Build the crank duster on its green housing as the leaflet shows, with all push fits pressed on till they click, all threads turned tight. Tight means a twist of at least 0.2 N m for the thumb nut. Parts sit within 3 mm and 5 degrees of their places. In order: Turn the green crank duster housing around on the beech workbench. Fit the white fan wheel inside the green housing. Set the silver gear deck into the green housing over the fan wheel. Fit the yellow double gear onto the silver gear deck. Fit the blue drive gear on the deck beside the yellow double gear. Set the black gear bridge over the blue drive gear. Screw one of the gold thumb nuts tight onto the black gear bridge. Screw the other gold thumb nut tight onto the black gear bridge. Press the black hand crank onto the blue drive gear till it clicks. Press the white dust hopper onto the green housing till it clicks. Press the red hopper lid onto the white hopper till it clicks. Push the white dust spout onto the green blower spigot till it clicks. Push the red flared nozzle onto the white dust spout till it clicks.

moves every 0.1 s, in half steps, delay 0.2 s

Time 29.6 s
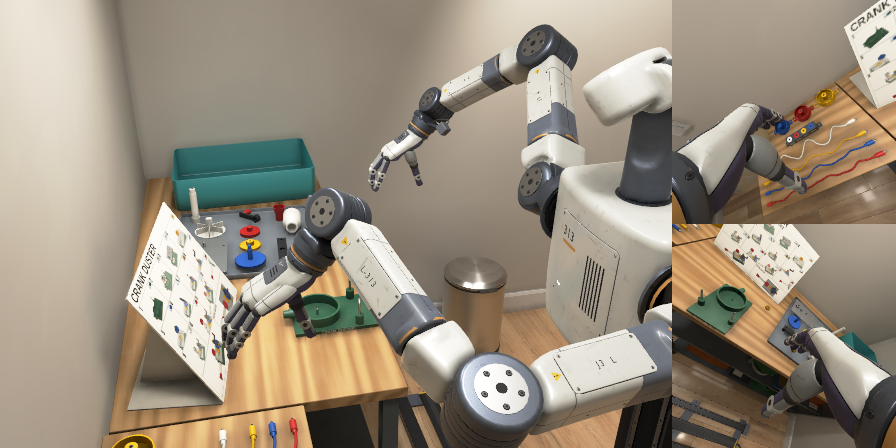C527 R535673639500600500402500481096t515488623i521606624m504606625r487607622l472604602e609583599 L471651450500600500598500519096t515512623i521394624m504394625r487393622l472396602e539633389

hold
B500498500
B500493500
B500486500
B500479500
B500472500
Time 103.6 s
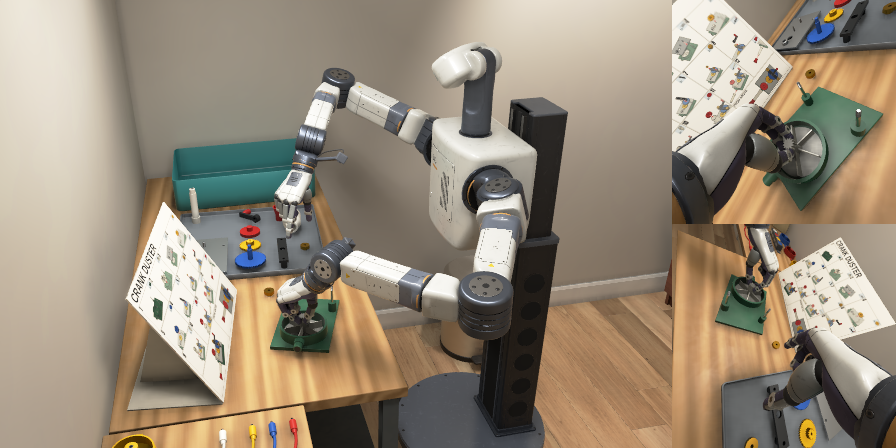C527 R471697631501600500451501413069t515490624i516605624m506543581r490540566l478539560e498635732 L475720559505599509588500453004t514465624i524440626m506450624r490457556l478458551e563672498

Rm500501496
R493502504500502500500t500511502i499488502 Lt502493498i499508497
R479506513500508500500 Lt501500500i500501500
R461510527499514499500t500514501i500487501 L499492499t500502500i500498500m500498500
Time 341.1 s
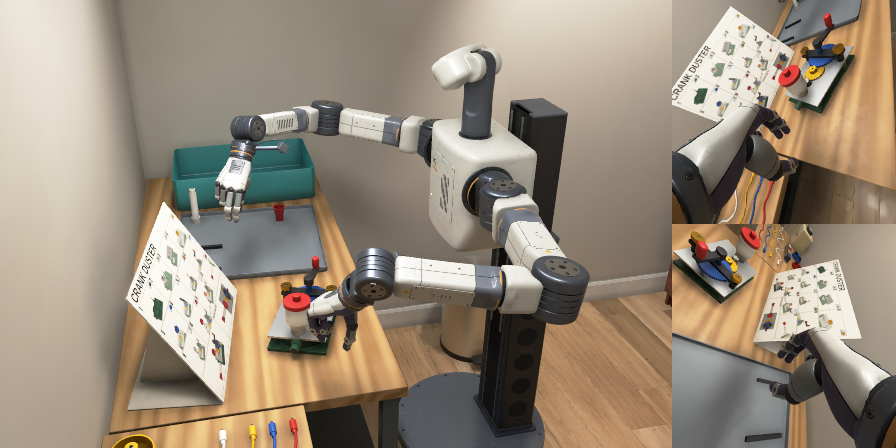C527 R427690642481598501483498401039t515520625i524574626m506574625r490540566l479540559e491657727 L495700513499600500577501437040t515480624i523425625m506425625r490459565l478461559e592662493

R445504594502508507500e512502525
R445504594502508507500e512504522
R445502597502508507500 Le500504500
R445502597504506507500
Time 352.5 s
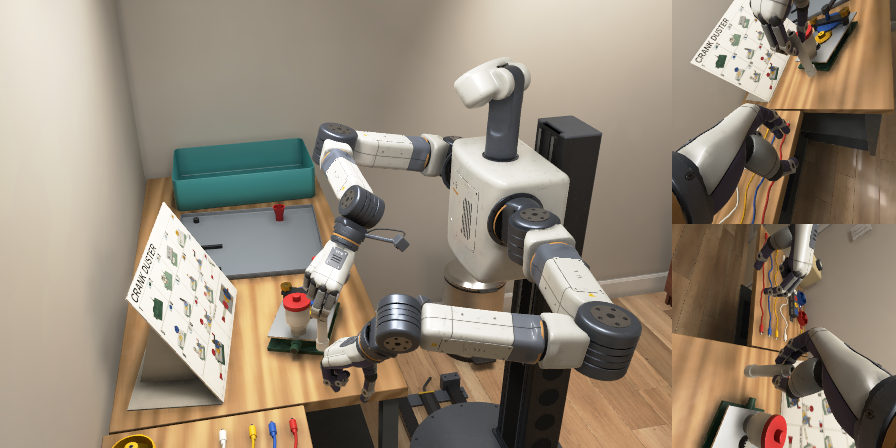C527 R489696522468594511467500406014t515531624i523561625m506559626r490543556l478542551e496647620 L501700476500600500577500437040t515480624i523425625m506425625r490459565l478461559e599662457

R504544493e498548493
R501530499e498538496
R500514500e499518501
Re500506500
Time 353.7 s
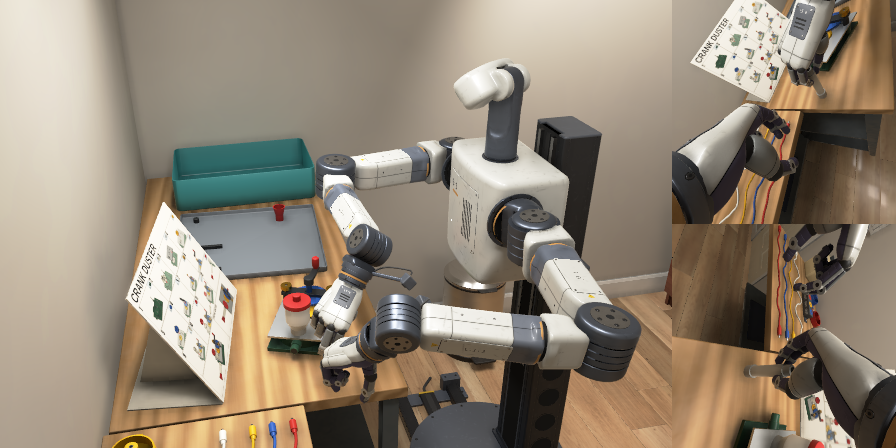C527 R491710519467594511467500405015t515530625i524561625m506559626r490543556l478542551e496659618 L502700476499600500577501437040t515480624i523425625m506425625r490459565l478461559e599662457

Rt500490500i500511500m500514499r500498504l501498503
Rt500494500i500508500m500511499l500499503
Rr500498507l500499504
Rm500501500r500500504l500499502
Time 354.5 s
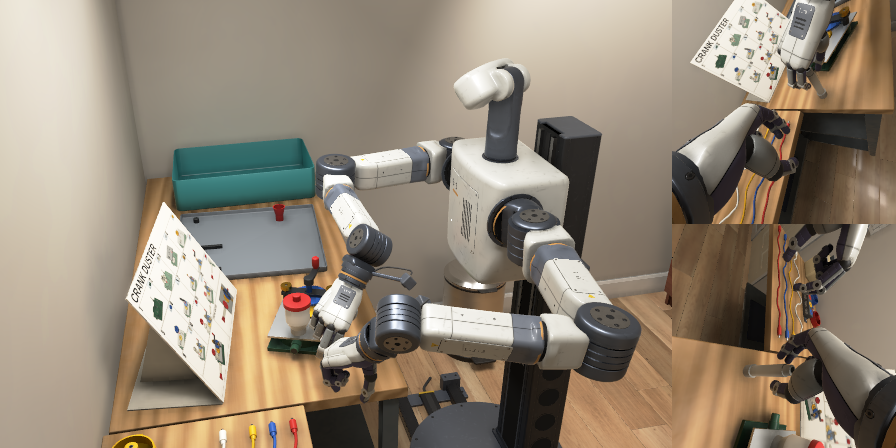C527 R491710519467594511467500405035t515522624i524571625m506572625r490541562l478539557e496659618 L502700476500600500577501437040t515480624i523425625m506425625r490459565l478461559e599662457

R510456498r500500502l500500501 L500486511496498504500t500500501i500501500
R509446503 L498472523490496507500t500500501
R502434521498498496500r500499501l500500501 L499460540483492512500t501500500
R492430544497496492500t500506500i500496500m500495500e485456549 L496454557477490516500t500500499
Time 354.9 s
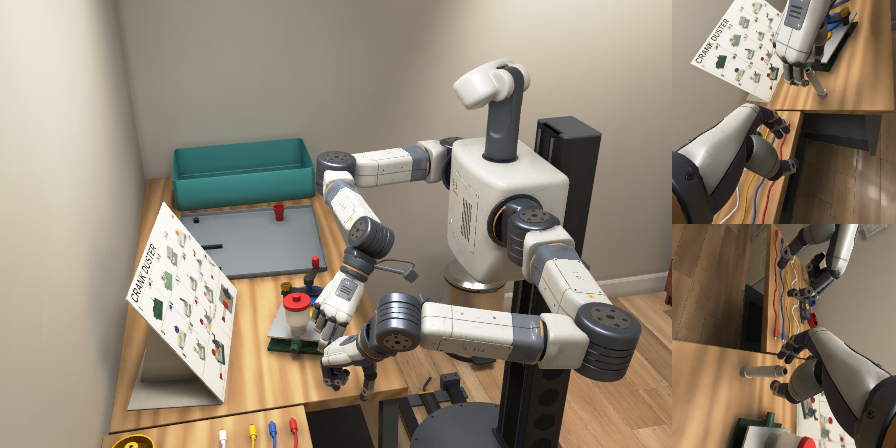C527 R493703519467594511467500405035t515522624i524571625m506572625r490541565l479539559e496654617 L501698477498600498578501437039t515480625i523426625m506426625r490459565l478461559e600662457

R481444573497494489500e475468580 L495458567474490519500
R476464593497492486500m500495500e471488602 L494468571471490519500
R472482600495492485500t500505500i500496500m500495500 L493484572470488518500
R470488603495492485500t500504500m500495500 L493494572470488518500
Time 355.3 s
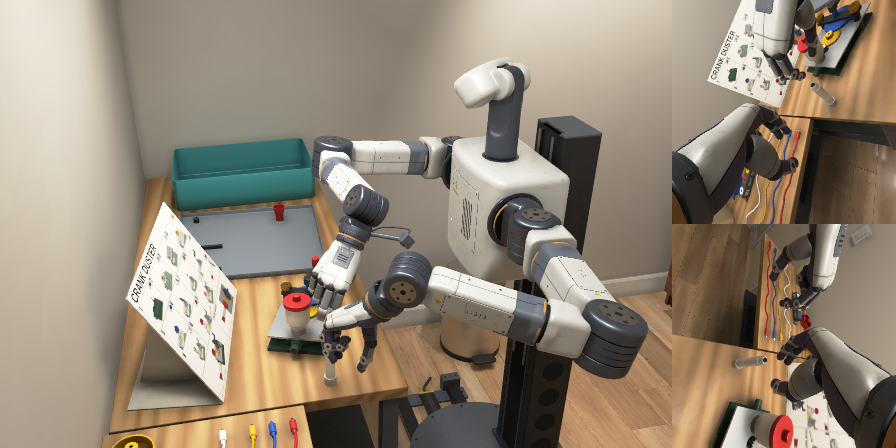C527 R491690530473596508471500404026t515526625i524568625m506568625r490540566l479539560e492649633 L500689489486597481582500443039t515480624i523426625m506426625r490459565l478461559e600660457

R471494604498492485500t500504500i500496500m500495500 L493502572470488518500
R473496606499492483500t500504500i500496500m500495500 L494510574470488518500
R473500603497492483500t500505500i500496500m500495500 L493518572470488518500
R471504602497492483500t500505500i500496500m500495500e514524606 L493524570468488517500e385502518
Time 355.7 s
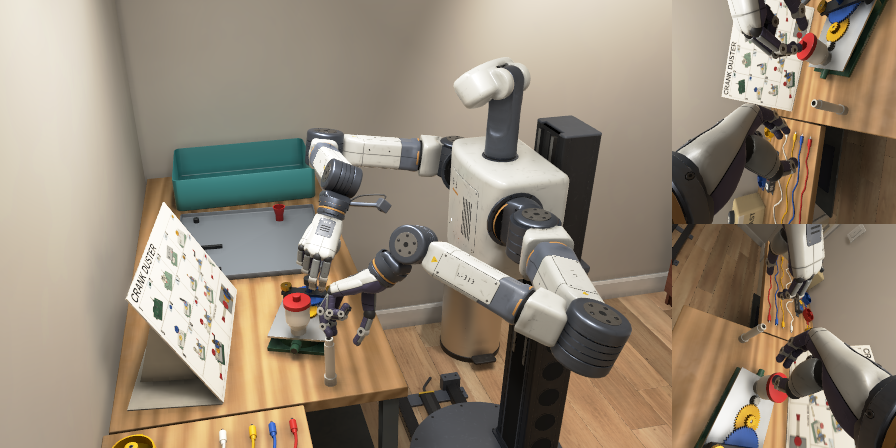C527 R486687552483598504477500403017t515531625i524564625m506562625r490540566l479539560e489654658 L499688504476587457587499450039t515480624i523426625m506426625r490459565l478461559e588660457

R471514602498492485500t500505500i500496500m500495500 L491532571467486515500e364506532
R472528594498492485500t500505500i500496500m500495500 L491538571467486515500
R481550570500494489500t500505500i500496500m500495500 L491558571468488514500
R487562543501496493500t500505500i500496500m500496500 L491574565469488512500
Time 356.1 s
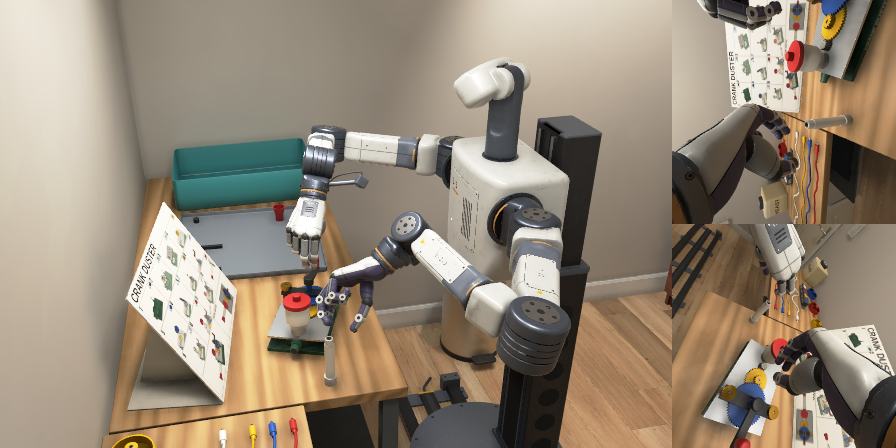C527 R481689574494600501482500402005t515537625i524559625m506556626r490540566l479539560e493660680 L497693518471571436591500459039t515480624i523426625m506426625r490459566l478461559e561662464

R495556520501498496500t500504500i500496500m500497500 L492584550474490511500
R497536506i500495500 L491582533479494508500e433550563
R500518500 L495562512486496503500e467530535
R501508499t500506498i499499499m500497498l500501499 L497540497
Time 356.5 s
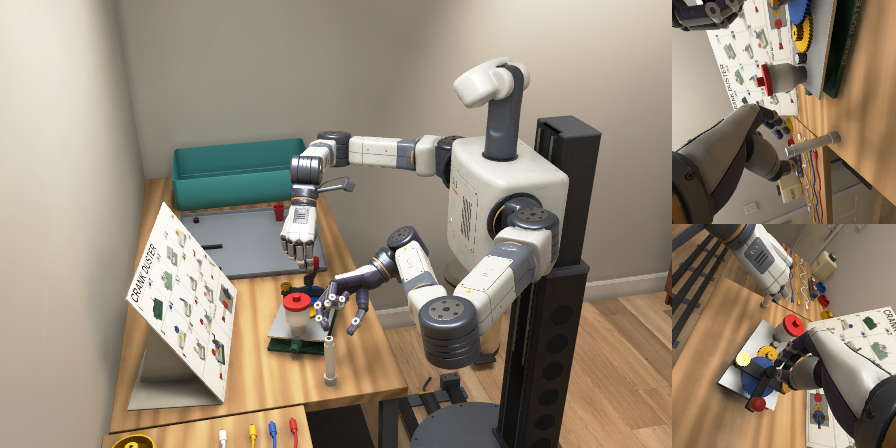C527 R478701582500600500485500401000t515541625i524554625m506552626r490540566l479539560e496667686 L495709530471554421594500466039t515480624i523426625m506426625r490459566l478461559e539674479

R501504499t501510496i499498498m500495497r500500498l501501498 L498522493
Ri499498499r500500497l501501497 L497512494500500500500
Rt500504499i500499500m500497499r500500497
Rr500500497l500500498 L499500499
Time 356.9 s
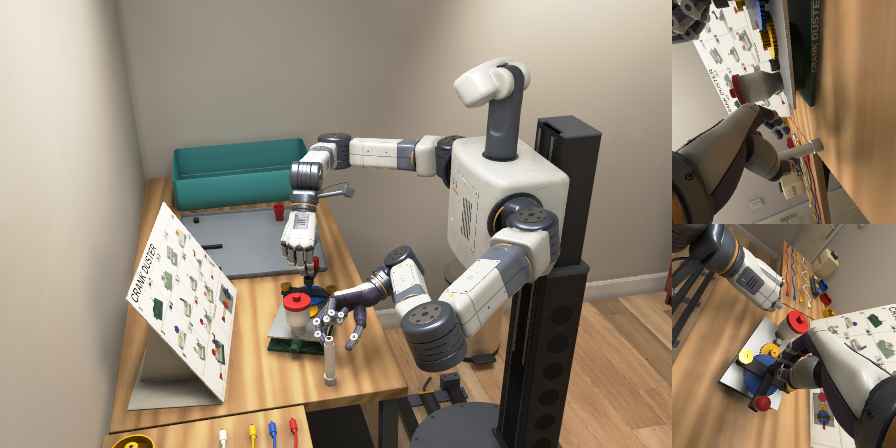C527 R478703582499600500485500401000t516544624i523553625m507551625r490540565l479539558e496668686 L495716530472550418595500467039t515480624i523426625m506426625r490459566l478461559e538676481

Rl500500498
Rr500501498
Rt500505498
hold
hold
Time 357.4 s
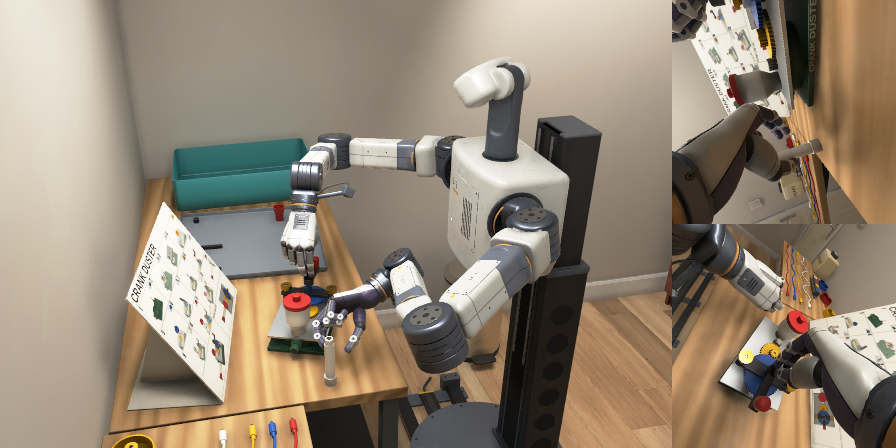C527 R478702582499600500485500401000t516543624i524553625m507551626r490541561l479540555e496668686 L494717530472550418595500467039t515480624i523426625m506426625r490459566l478461559e538676480

L497506489
L494514478
L492520468
L490520466t500496500i500504500m500505500
Rt500504499m499498499 L490518469
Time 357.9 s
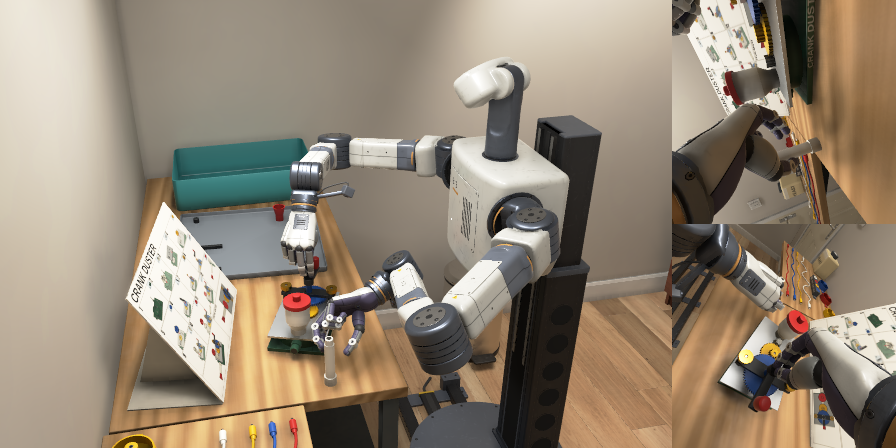C527 R478702582499600500485500401000t516543624i524553625m507551626r490541561l479540555e496668686 L493718527472550418595500468039t515480624i523426625m506426625r490459566l478461559e542676477

L492516476t500496500i500504500m500505500
L495510487t500497500i500504500m500503500
Rt500504498 L498504496t500497500
Lt500501500i500499500
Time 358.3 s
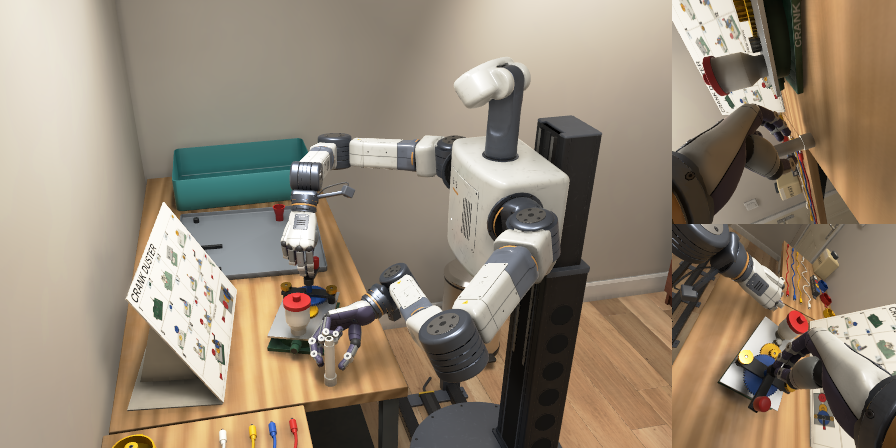C527 R478702582499600500485500401000t516543624i524553625m506551626r490541561l479540555e496668686 L492722521472550418595500468030t515477624i523431625m506432625r490459566l478461559e546676474

Lt500496500i500501500m500503499
Li500504500m500505500
Li500504500m500505500
Lt500496500i500504500m500504500
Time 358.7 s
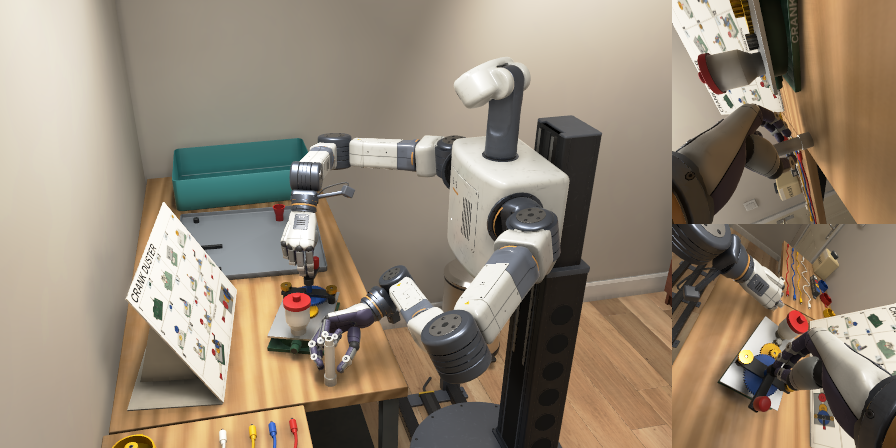C527 R478702582499600500485500401000t516543624i524553625m506551626r490541561l479540555e496668686 L491722521472550418595500467026t515474624i523432625m506434625r490459566l478461559e546676474

Li500504500m500505500
Lt500496500i500504500m500505500
Lt500502500i500504500m500500499
Li500505500m500499499
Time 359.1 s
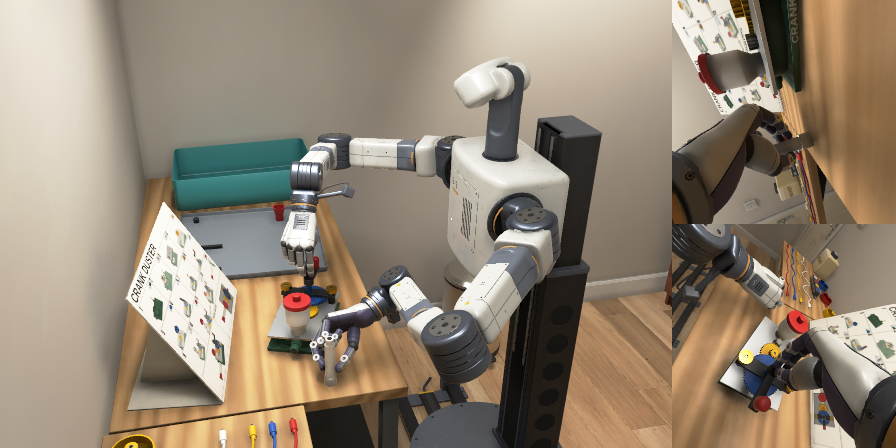C527 R478702582499600500485500401000t516543624i524553625m506551626r490541561l479540555e496668686 L492722521472550418595500467018t515471624i523438625m506439626r490459566l478461559e546676474

Lt500493498i500502499m500504498
Lt501485496i499503498m500507498r500500498l501499498
Li499502499r500500497
Lt501488497i499504499l501499497
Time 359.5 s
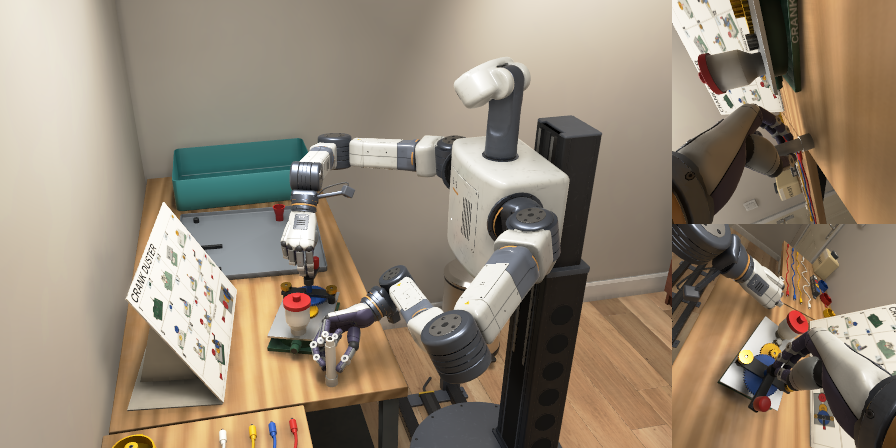C527 R478702582499600500485500401000t516543624i524553625m506551626r490541561l479540555e496668686 L492722521472550418595500467017t515472624i524440625m506440625r490459565l479461559e546676474

Lm499507498r500500497
Lm499508497r500500497l500500498
Li499505498l500500498
L500496500t501488497r500500497l500500498
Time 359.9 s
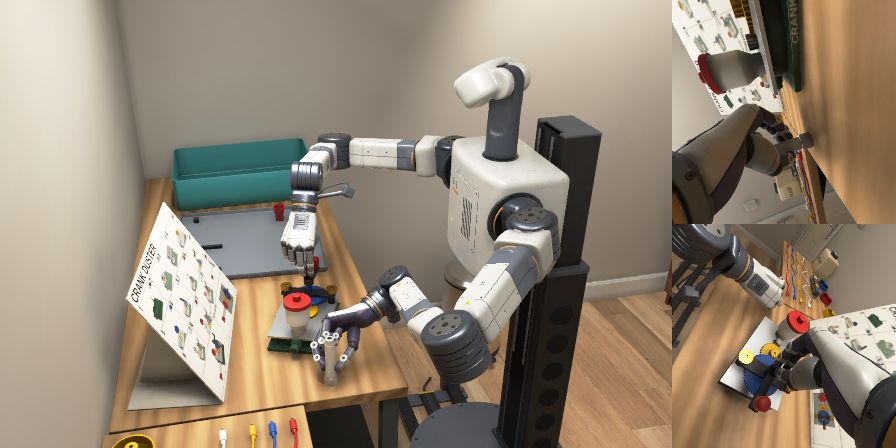C527 R478702582499600500485500401000t516543624i524553625m506551626r490541561l479540555e496668686 L492722521472550418595500467015t515470624i523439625m506440626r490459562l479460556e546676474

L499482499503500500500l500499498
L496468499508498497500t500487497r500499497l500499498e504476493
L490458499517498494500i500506499l500499498
L484454499525498491500i500506498r500499498l500499498
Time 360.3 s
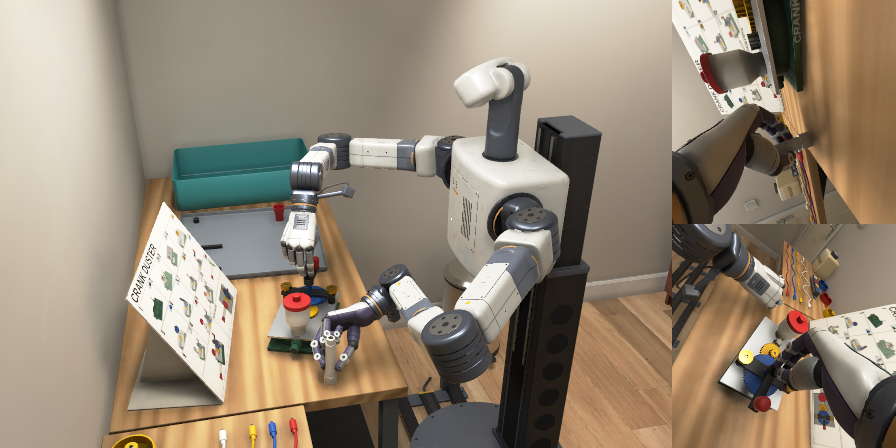C527 R478703582499600500485500401000t516543624i524553625m506551626r490541561l479540555e496668686 L491720521472551419595500467015t516470624i523439625m506440625r490459559l478460553e547674473

L482456499531496490500t500486496m500508497r500499498
L480462498536496490500i499506498
L479470499536496490500
L479476499536496490500m500508496r500499500
